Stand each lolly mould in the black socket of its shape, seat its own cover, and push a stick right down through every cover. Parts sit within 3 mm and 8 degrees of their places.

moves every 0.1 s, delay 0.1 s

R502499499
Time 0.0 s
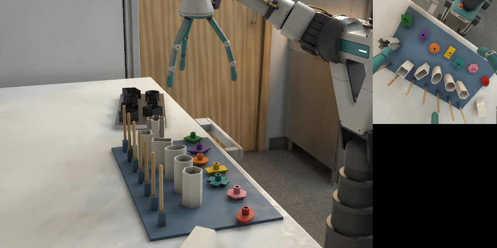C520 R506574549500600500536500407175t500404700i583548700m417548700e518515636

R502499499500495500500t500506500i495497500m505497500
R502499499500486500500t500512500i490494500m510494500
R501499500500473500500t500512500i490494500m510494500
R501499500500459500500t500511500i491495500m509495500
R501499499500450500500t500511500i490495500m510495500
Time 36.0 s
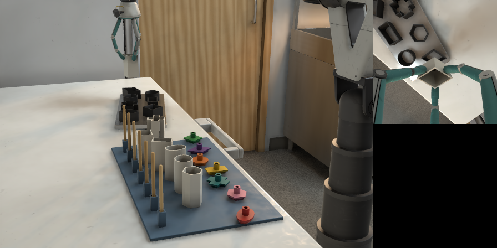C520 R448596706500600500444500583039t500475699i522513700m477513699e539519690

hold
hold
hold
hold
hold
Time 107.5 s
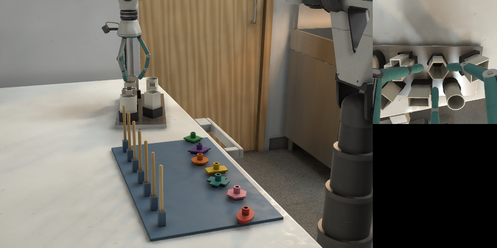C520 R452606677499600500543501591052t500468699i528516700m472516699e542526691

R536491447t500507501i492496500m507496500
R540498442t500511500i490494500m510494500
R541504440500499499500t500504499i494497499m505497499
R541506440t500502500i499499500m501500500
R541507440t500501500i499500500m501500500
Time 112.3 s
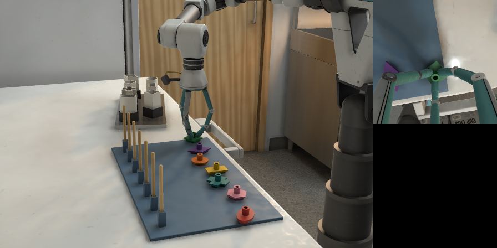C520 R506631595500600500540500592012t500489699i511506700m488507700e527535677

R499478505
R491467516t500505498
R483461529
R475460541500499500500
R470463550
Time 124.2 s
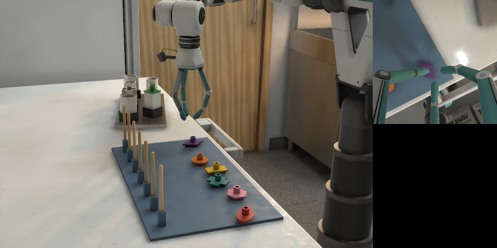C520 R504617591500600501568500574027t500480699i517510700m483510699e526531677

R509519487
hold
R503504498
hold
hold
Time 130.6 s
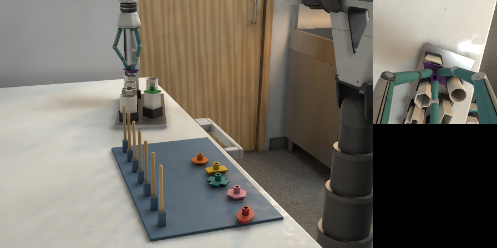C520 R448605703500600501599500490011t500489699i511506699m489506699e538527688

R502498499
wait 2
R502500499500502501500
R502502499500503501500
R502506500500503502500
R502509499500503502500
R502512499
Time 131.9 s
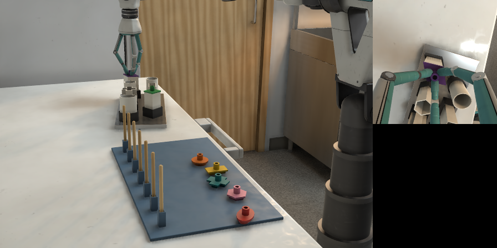C520 R448610704498600500599502486011t500488699i511505699m489506699e539528689

R502499499
Rt500505498i494497498m505496498
R502498499t500502499i498499499m502499499
Rt500499500i501500500m499500500
Rt500499500i501500500m499501500
Rt500498500i502501500m498501500
Rt500498500i502501500m498501500
Rt500494500i505503500m495503500
Rm496502500
hold
Ri501501500
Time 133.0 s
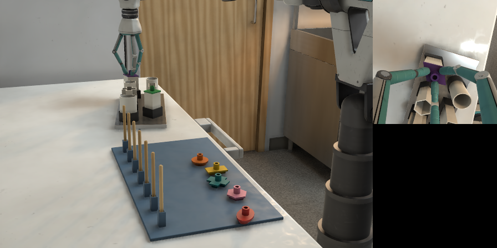C520 R448610704498600501599502486026t500480699i517509699m483509699e539528689

R502497498
R502487498
R503476496
R507468487
R512466475
R520473458
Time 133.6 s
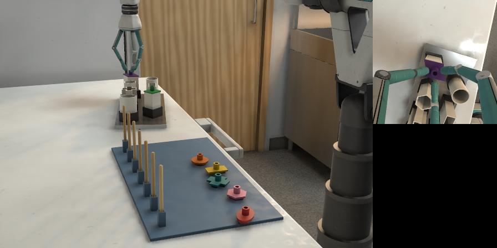C520 R448605703498600500599502486026t500480699i517509699m483509699e540527690

R525482444
R530493435500499499500
R531500430
R531504428499498499500
R531506428
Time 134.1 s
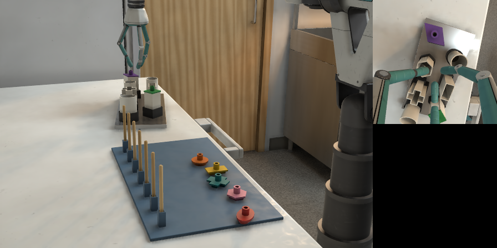C520 R458599680498600501599502486026t500480699i517509699m483509699e548526696

R532507428
R532507428499499499500
R532507429499498499500
R531507429
R531507429499498499500e486502492
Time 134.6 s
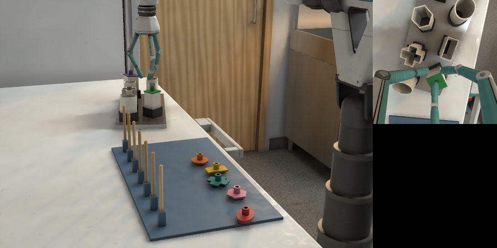C520 R469602655498600501599502488026t500480699i517509699m483509699e549526696

R531507429e483501489
R531506429e479500486
R531506428499499499500
R532507428
R532507429500498499500
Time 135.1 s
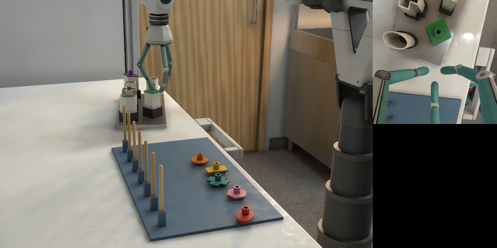C520 R481606624499600500599501490026t500480699i517509699m483509699e539527689

R532508429
R531507429500498500500
R531507429
R531507429499498500500e466507461
R531507429e465506455
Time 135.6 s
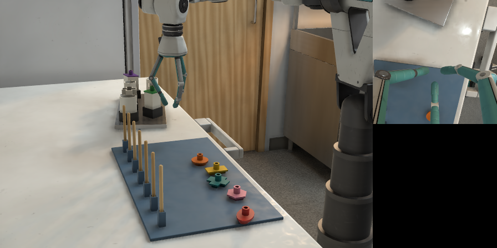C520 R493609596499600501600501492026t500480699i517509699m483509699e525530675

R532507429
R531508429
R531511430500499499500
R529517434
R526523441
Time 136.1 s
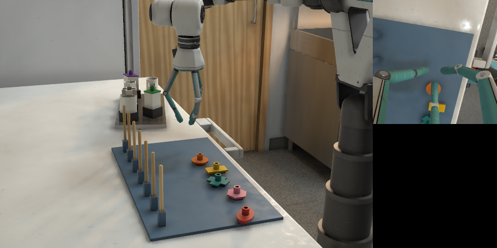C520 R504613568500600501600500494026t500480699i517509699m483509699e511534653

R520526457499499500500
R514525473
R507518487
hold
hold
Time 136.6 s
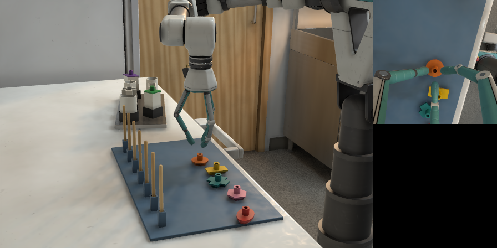C520 R510622555500600501600500495026t500480699i517509699m483509699e507539642

R502500499
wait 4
R501499500
hold
hold
R501508500e501501502
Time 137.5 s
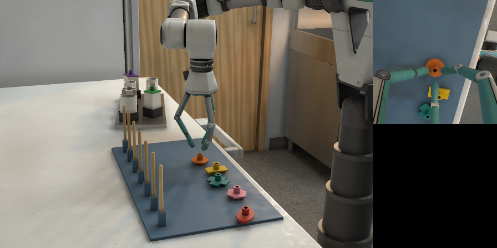C520 R510623554500600500600500495026t500480699i517509699m483509699e507539642

R500516500e501504500
R501523500
R501523500
R501517500
R501509500500501501500
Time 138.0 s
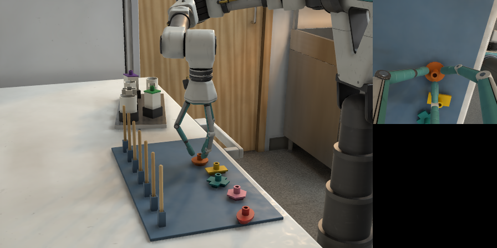C520 R510630555500600500600500495026t500480699i517509699m483509699e508541642

hold
Rt500502500i498499500m502499500
Rt500504500i496498500m503498500
Rt500504500m503498500
Rt500504500i496498500m503498500
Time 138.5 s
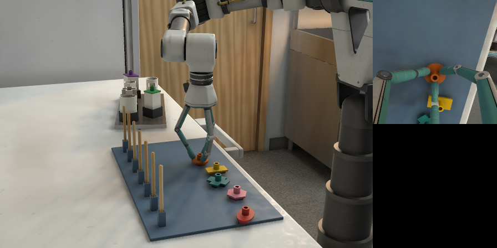C520 R510631555500600500600500494020t500483699i514508699m485508699e508542642

Rt500504500i496498500m503498500
Rt500504500m503498500
Rt500504500i496498500m504498500
Rt500502499i497499499m503499499
Rt500506498i492496497m508496497
Rt500506497i492495496
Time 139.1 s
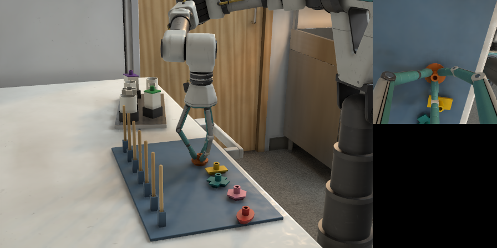C520 R510631555500600500600500494012t500488699i510506699m488507699e508542642

R501497499
R501488500t500505498i493496497m508495497
R500476503
R497465513t500503500i495498499m506497498
R493458525
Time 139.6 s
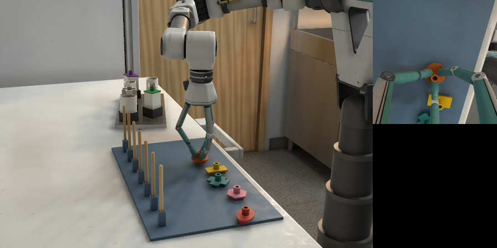C520 R510627555500600500600500494011t500489699i510505699m489506699e508540643

R489459542501499500500
R485465555m505496498
R483473564501498499500
R481479569e535484563
R481483571500498500500e540485562
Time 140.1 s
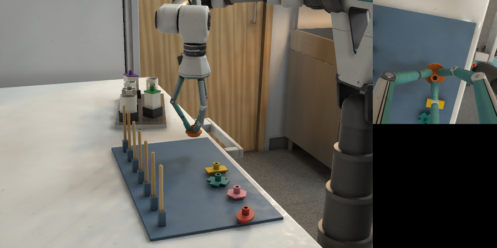C520 R504614574500600500600500495012t500488699i510506699m488506699e516533663

R480485572
R480486572
R480486571501499500500
R480486571501498500500i494498498m506497498
R480486571t500504498
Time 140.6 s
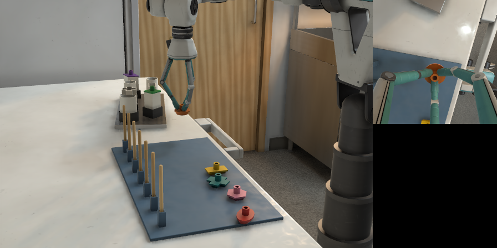C520 R496609602500600500600500497012t500488699i510506699m488506699e533528684

R480486572m507496497
R481486572500499500500
R480485572501498500500i493497497
R480485572
R480486572501498500500t500504499
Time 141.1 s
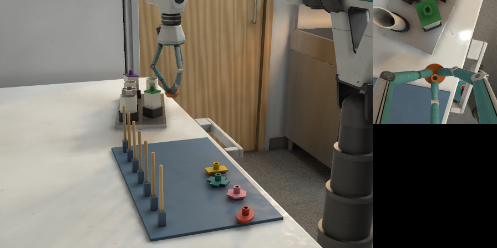C520 R488603631500600500600500499011t500488699i510506699m488506699e549526696

R480486572m508496497
R480486572
R480485572501499501500
R480485572501498501500
R481486571
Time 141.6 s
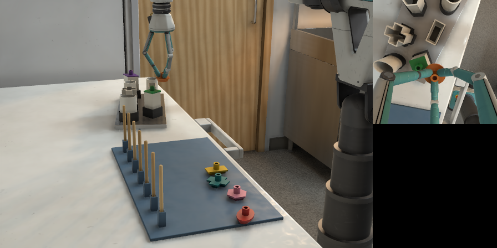C520 R479598659500600500600500501011t500488699i510506699m488506699e558525701

R481490572
R481495570500499500500
R483506563
R486516552
R491523535501499501500t500505499
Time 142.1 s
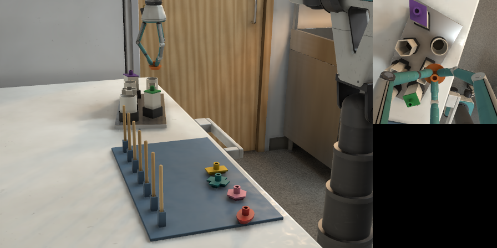C520 R471597686501600500600499503011t500488699i510506699m488506699e559524702

R495524521
R499517509
R501509503m508495497
hold
hold
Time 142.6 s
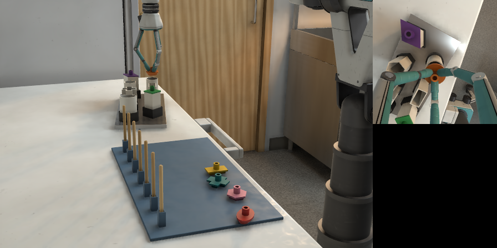C520 R469605694500600500600500504011t500489699i510506699m488506699e559525701

hold
R501500499500502501500
R501503500499503501500
R501507500499504501500
R501510500499504501500
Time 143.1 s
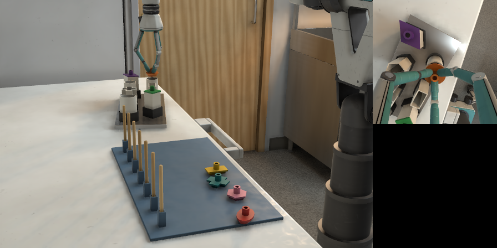C520 R469606694499600500600501502011t500489699i510506699m488506699e559525702

R501512499
R502512499
R502509499
hold
hold
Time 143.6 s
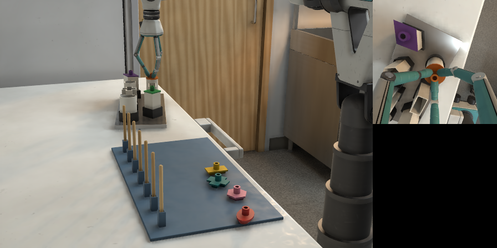C520 R469610694499600499600501499011t500489699i510506699m488506699e559525702

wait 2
R501499499t500504499i495498499m507497498
Rt500501499i498499499m502499499
Rt500499500i501500500m499500500
Rt500499500i501501500m499500500
Rt500498500i502501500m498501500
Rt500497500i502501500m498501500
Rt500494500i505503500m495503500
Ri506504501m494504501
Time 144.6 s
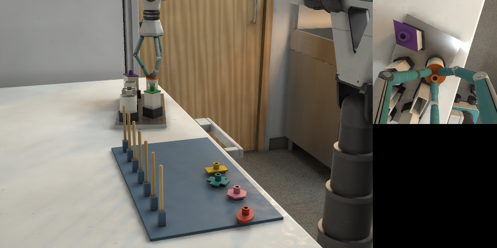C520 R469610694499600499600501499017t500485699i512507699m486507699e559525701

Rt500495501i507504501m494504501
Rt500498500m495503501
R502497499i504502501
R502489499i503502501
R503479497
